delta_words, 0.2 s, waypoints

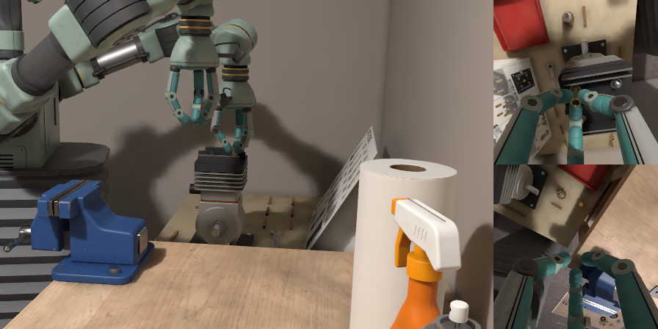R -95 145 1118, 0 100 0, -10 0 -100, 16, tips 0 -16 147, 14 9 147, -14 8 146. L -22 240 1333, 0 100 0, -97 1 -26, 7, tips 0 12 146, 10 -6 145, -10 -6 146. Base. Camera 494, 1 21 98, 100 -3 0

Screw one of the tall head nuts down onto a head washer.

R right 0 close 1t500500500i500500500m500500500 L up 2 cw 20 close 7t500486492i484509490m518512487 B500500500
